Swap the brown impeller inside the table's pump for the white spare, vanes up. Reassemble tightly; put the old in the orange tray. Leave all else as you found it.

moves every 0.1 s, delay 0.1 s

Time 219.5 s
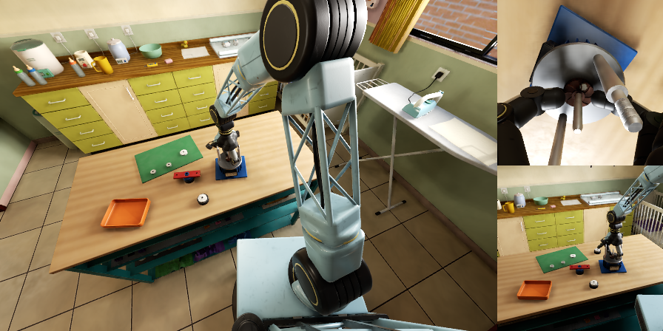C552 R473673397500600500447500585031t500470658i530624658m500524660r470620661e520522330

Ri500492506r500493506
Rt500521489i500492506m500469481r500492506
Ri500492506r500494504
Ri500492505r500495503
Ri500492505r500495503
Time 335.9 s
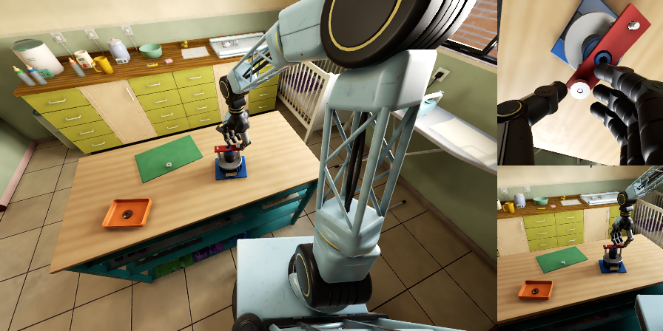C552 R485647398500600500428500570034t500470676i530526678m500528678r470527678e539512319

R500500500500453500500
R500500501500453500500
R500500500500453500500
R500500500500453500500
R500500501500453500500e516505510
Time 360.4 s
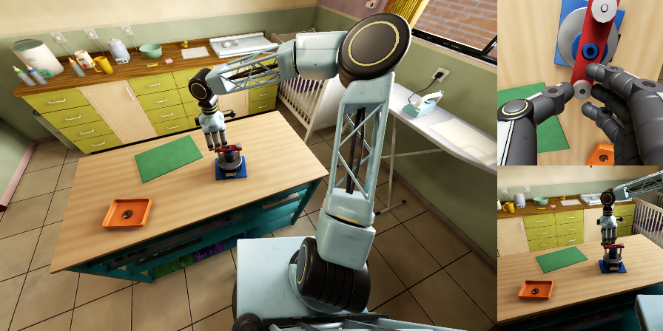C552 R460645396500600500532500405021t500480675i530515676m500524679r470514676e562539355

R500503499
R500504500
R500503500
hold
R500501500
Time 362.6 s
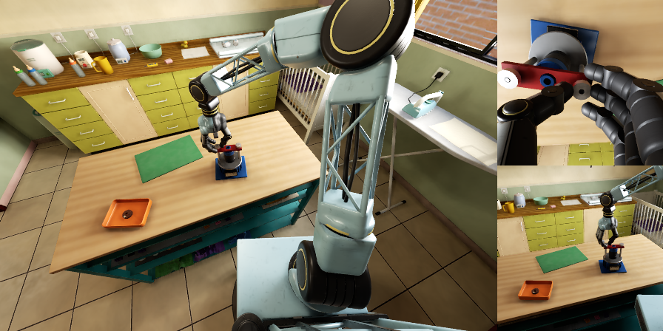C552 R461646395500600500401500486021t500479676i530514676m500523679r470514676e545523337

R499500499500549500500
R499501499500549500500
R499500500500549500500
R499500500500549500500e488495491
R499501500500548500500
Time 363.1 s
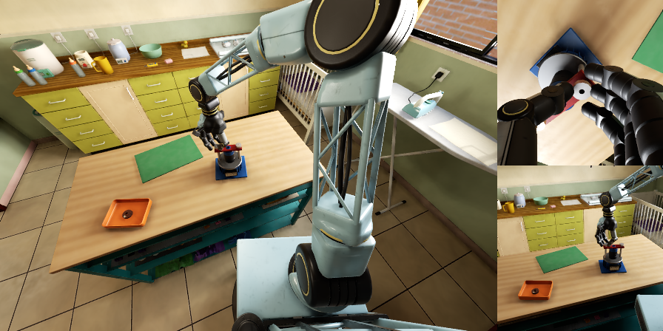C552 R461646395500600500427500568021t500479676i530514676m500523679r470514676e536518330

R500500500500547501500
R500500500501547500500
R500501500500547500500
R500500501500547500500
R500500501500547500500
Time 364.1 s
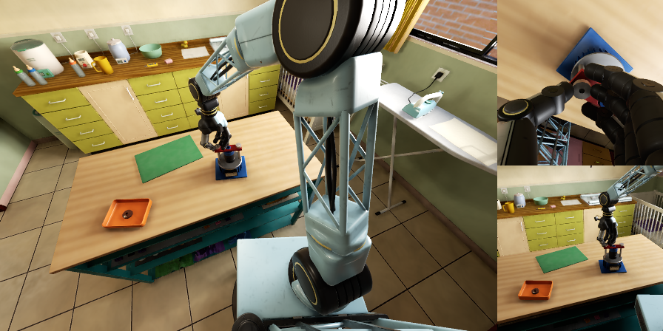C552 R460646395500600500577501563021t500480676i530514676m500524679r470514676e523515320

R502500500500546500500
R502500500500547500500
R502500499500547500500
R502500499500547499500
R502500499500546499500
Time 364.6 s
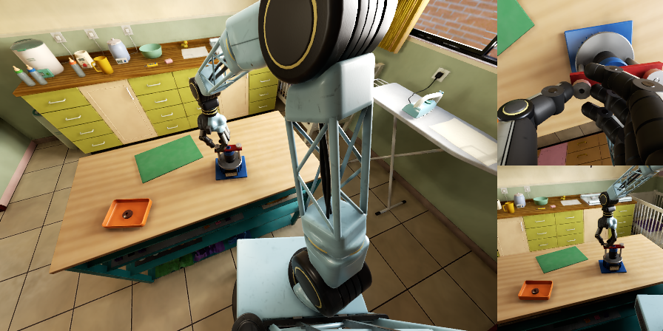C552 R460646395499600500599501484021t500479676i530514676m500523679r470514676e518514316

R501501499500541500500
R502500498500531500500
R501500498499519500500
hold
hold
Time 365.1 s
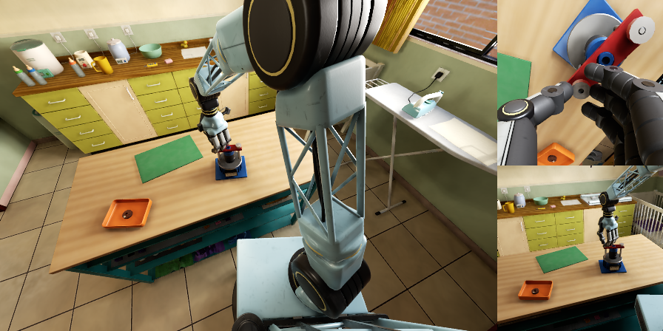C552 R460646395500600500570501429021t500479676i530514676m500523679r470514676e514514314

R501500498500500499500
hold
hold
hold
R501501498500498500500t500506498m500494498
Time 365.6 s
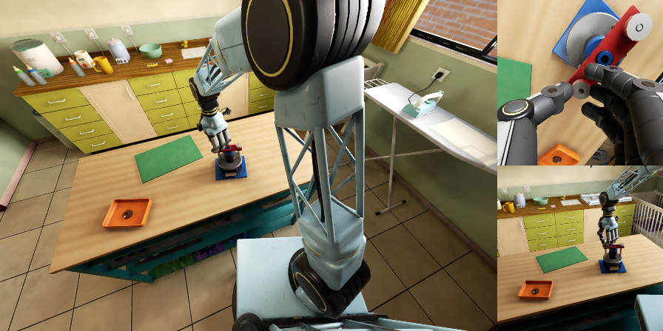C552 R460646395500600500568500427021t500479676i530514676m500523679r470514676e514514313

R501501498500496500500t500501500m500499500
R501501499499494500500t500499500i500501500m500501500r500501500
R501501499499491500500
R500502499500483500500t500500499i500502500m500501500r500502500
R500501499500475500500t500499500i500502500m500502500r500502500
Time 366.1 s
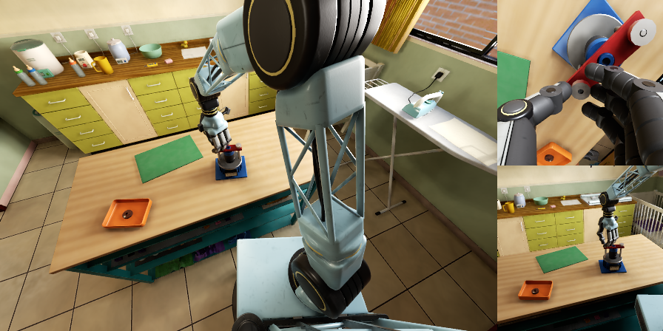C552 R460647395500600500575500434024t500477677i530514676m500524679r470514677e514515314

R500500500500465500500t500496499i500506500m500505499r500506500e510501508
R500500500500457500500t500493499i500510501m500506499r500510501
R501500500500453500500i500509501m500503499r500510501
R500500499500453500500t500497500i500507501m500499500
R500500500500453500500m500498500
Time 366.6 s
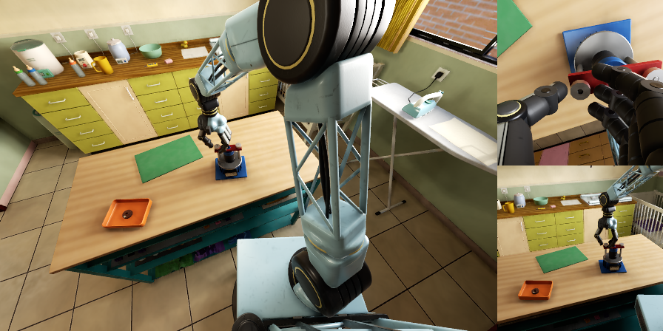C552 R460647395500600500600500499036t500470676i530524677m500529678r470525677e519515317

R501500500500453500500t500501500
R501499500500453500500
R500500499500453500500
R500500499500453500500e513502509
R500500500500453500500
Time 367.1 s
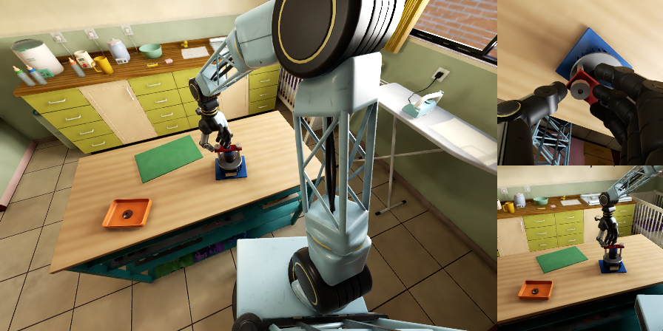C552 R460647395500600500567500574034t500470676i530527678m500527678r470526678e524515321

R501500501500453500500
R500500500500453500500
R500500499500453500500
R501500500500453500500
R501500500500453500500e515504512
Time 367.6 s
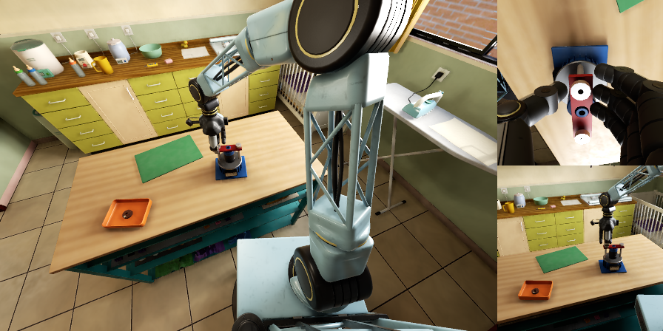C552 R460647395500600500488500599034t500470676i530527678m500527678r470526678e530516325

R500500501500453500500
R501500501500453500500
R500500500500452500500
R500500500500451499500
R501500500500451499500e516508515
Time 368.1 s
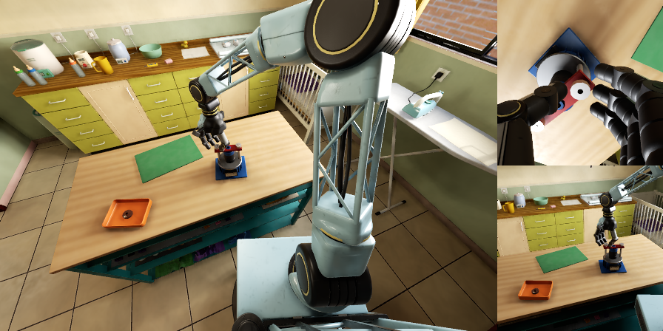C552 R460647395500600500417500555034t500470676i530527678m500527678r470526678e537519331

R500500500500451500500
R501500500500451500500
R500500500500451500500
R499500500499451500500
R500500500499451500500e518515518
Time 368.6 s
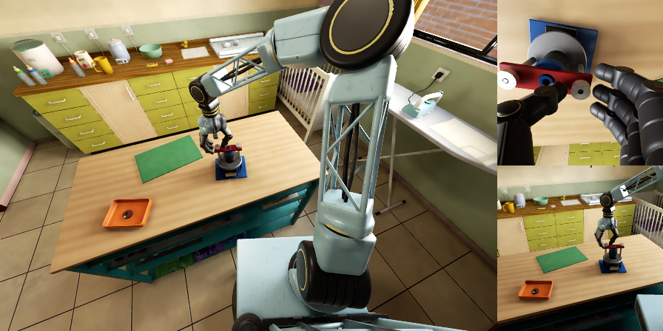C552 R461647395500600500405500470034t500470676i530527678m500527678r470526678e546523338

R501500501500451500500
R500500500501451500500
R500500500500451500500e518517519
R500501500500451499500
R500501501500451499500
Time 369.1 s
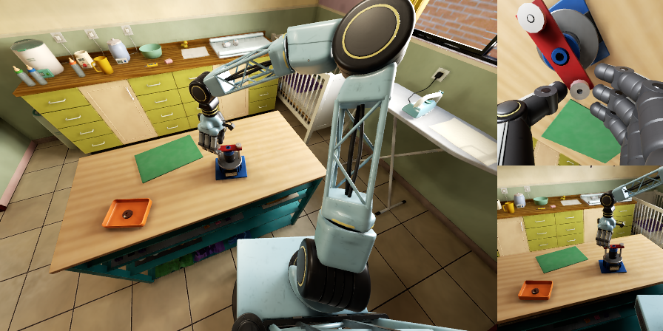C552 R461647395500600500464500407034t500471676i530527678m500527678r470526678e555530347

R499500499500451500500e517521520
R499500500500451500500
R501501501500451500500
R500500499500451500500
R500500499500452500500e514524518
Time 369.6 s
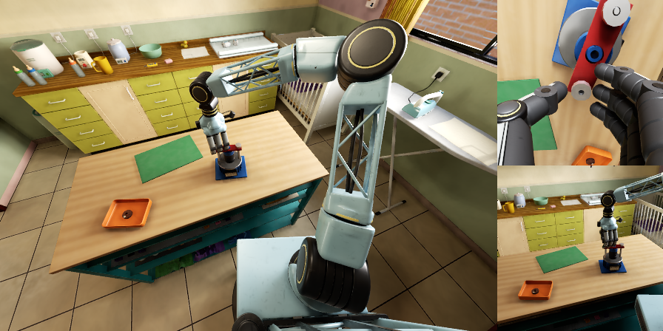C552 R460647395500600500550500413034t500471676i530527678m500527678r470526678e563541357

R500500500500455500500t500501500i500500501m500499500
R500501500500464500500t500505500i500496500m500495500r500496500
R500500499500475500500i500496500
R500500499500487500500t500505500i500495500m500495500
Rt500504500i500496500m500499500r500496500
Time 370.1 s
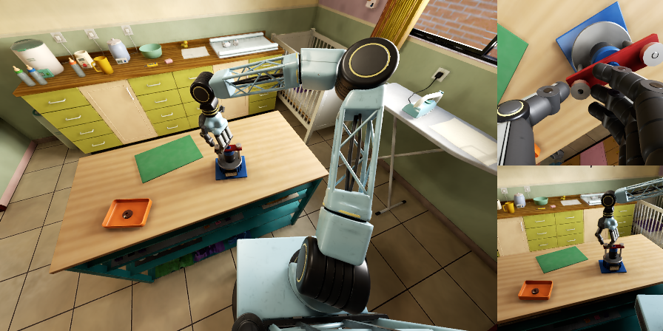C552 R460647395500600500592500461026t500474676i530524678m500524678r470523678e569551364

Rt500503499i500499500m500498499r500499500
Rt500507497i500498499m500496498r500498499
R500500500500502500500t500510496i500497498m500493498r500497499
R500500500500509500500t500510496e498498499
R501499500500519500500t500511497i500496499m500492498r500497499
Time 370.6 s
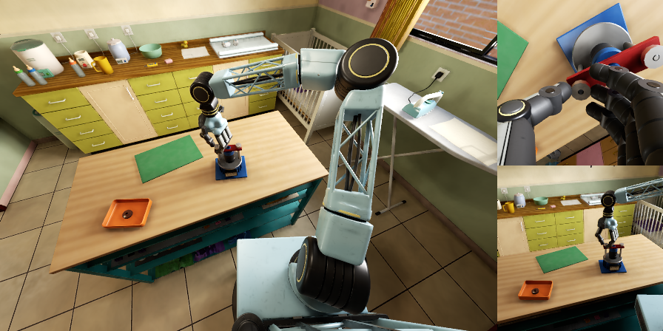C552 R460647395500600500592500460023t500477675i530519677m500524678r470520677e569551364

R501499500500532500500t500510497
R501499500500543500500m500491498r500498500
R501500499500548500500e488478483
R501499499500548500500t500510497m500490498
R501499499500548500500i500499500r500499500
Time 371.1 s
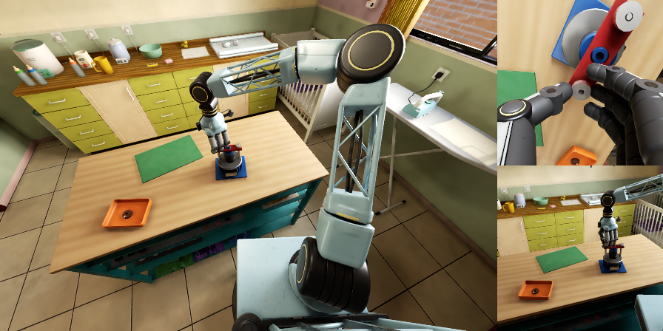C552 R460647395500600500547500412022t500478675i530516676m500523678r470517676e564543359

R501499499500549500500
R500500499500550500500r500499500e484479481
R501500499500551500500
R501500499500551500500t500509497
R500500499500550500500t500508497
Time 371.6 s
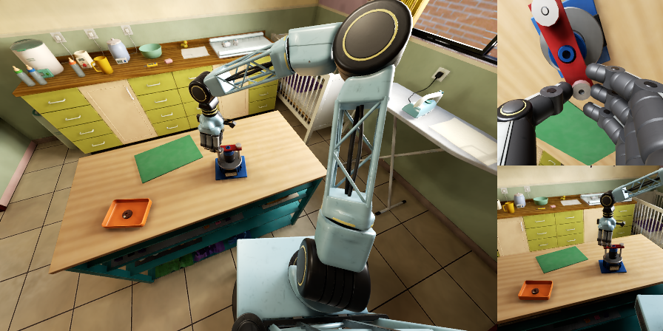C552 R460647396500600500461500408022t500478675i530515676m500524679r470516676e556533349

R500500498501550500500t500507498i500501501m500491497r500501500e483484482
R500499498501550500500
R500499499500550501500t500506498
R500500499500550501500i500501500m500492498
R500500499500550500500r500501501
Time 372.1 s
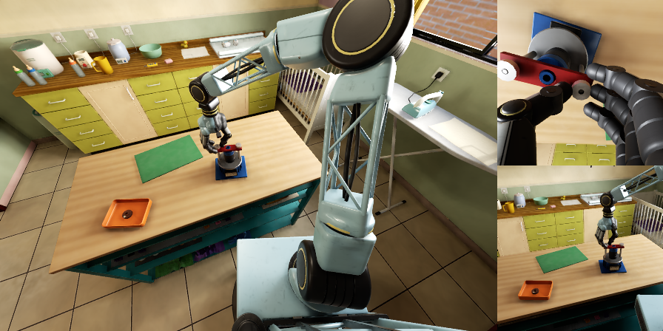C552 R461647395500600500403500474023t500478676i530517677m500523678r470517676e547524340

R499499499500549500500t500506498
R499500500500548500500
R500500500500548500500
R500500500500548500500e487494489
R500499500500547500500
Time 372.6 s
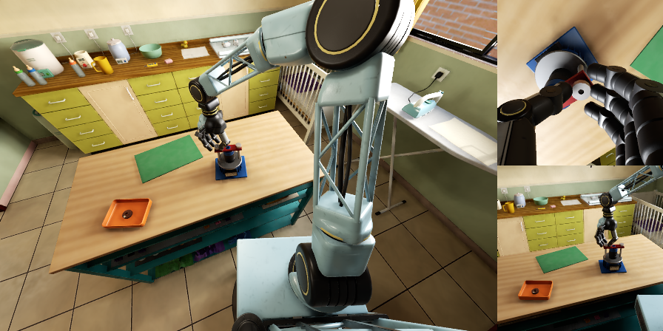C552 R461647395500600500419500558023t500477676i530517677m500523679r470518677e538519332

R500500500500547500500
R499500500500547500500
R499499500501548500500
R500500500501548500500
R500500500500548500500
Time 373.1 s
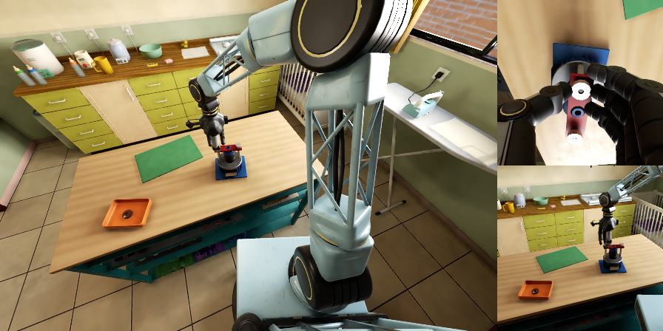C552 R460647395500600500491500600023t500477676i530517677m500523679r470518677e531517326

R500500500500547500500e491498493
R500500500500547500500
R500500500500548500500
R500500500500548500500
R500500500500547500500
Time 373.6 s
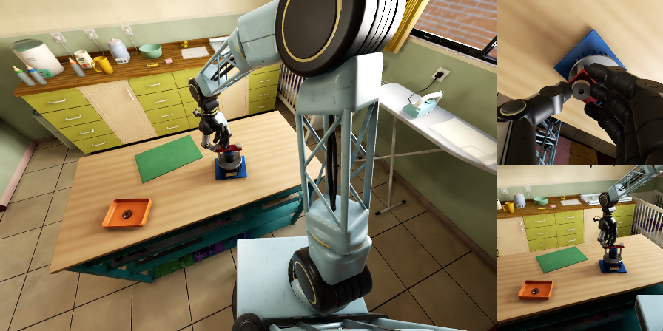C552 R460647395500600500570500572023t500477676i530517677m500523679r470518677e525515322

R500499500500547500500
R501500500500548500500
R501500500500548500500
R501499500500548500500
R501500500500547500500
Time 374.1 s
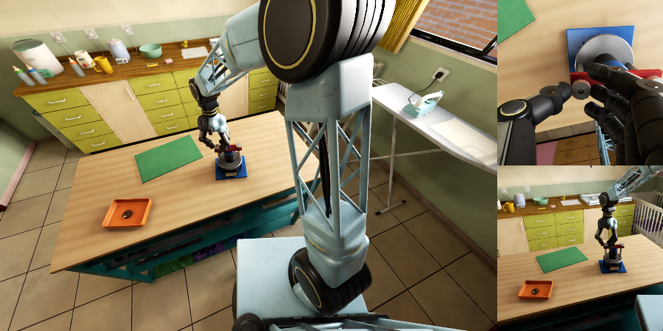C552 R460647395500600500600500494023t500477676i530517677m500523679r470518677e519515318

R501500500500547500500t500505499m500493498
R501499500500540500500t500502499m500497499e494499496
R500499500500529500500t500500499m500501500
R500500500500516500500t500499500i500501500r500501500
R500500499500507500500m500501500
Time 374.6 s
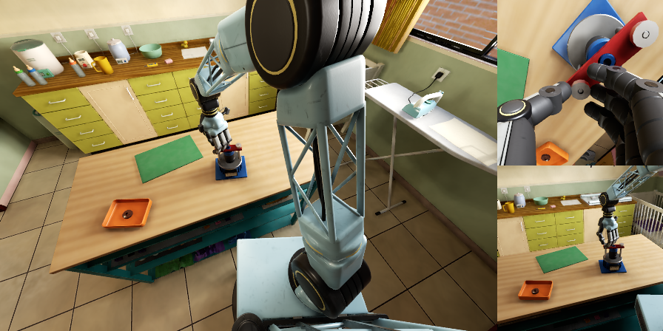C552 R460647395500600500573500432025t500476676i530517677m500524679r470518677e515515315

Rt500499500i500502500m500501500r500502500
Rt500498500i500503500m500502500r500503500
Rt500495500i500506500m500504500r500507500
R500500500500497500500t500494500i500507501
R500500500500488500500t500497500m500501499r500505500
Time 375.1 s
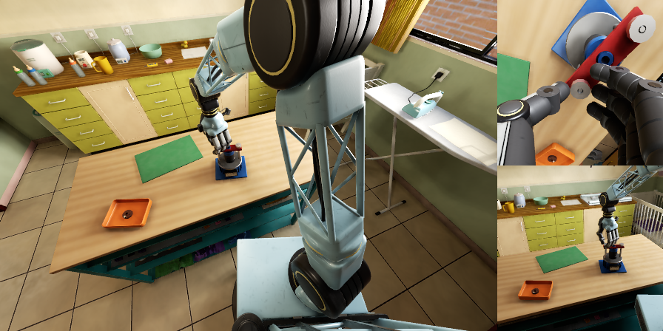C552 R460647395500600500571500430031t500473676i530522677m500527679r470523677e514515314

R501499500500477500500
R501499500500465500500i500502501r500502501
R501499500501457500500
R500500500500453500500
R500500500500453500500
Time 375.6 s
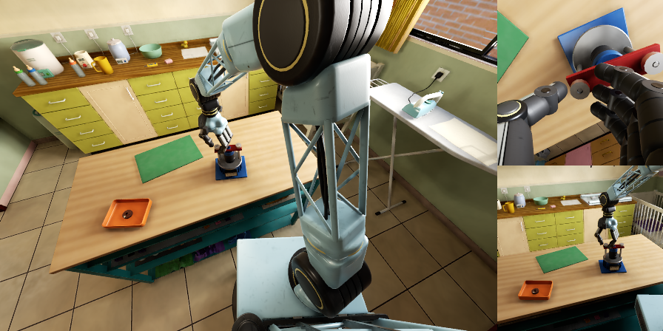C552 R460647395500600500598500478033t500470676i530527678m500527678r470527678e517515316

R500500500500453500500
R500500500500452500500
R500499499500452500500e513502509
R501500500500453500500
R501500500500453500500
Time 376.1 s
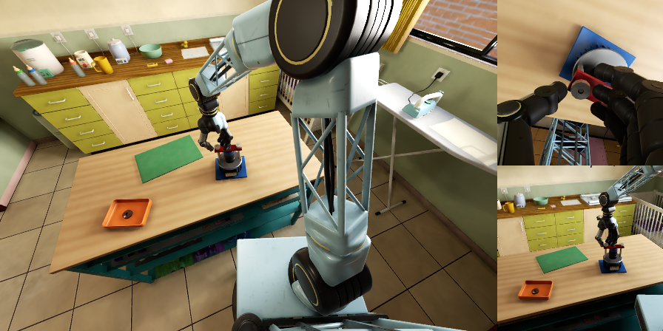C552 R460647395500600500580500560033t500470676i530527678m500527678r470527678e523515320

R500500500500453500500
R500500500500452500500
R501500500500452500500
R501500500500453500500e514503511
R500500500500453500500
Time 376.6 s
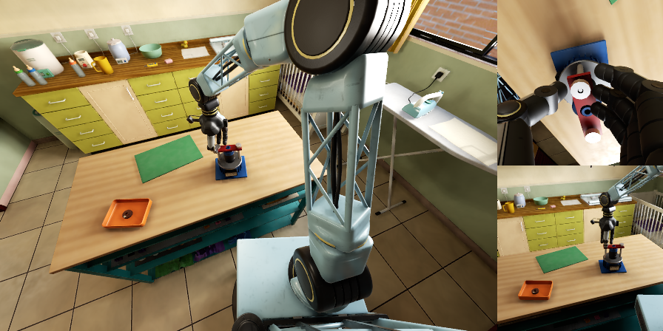C552 R460647395500600500507500600033t500470676i530527678m500527678r470527678e528516324

R500500500500453500500
R501500500500453500500
R501500500500453500500
R501500501500452500500
R500500500500452499500e516508514
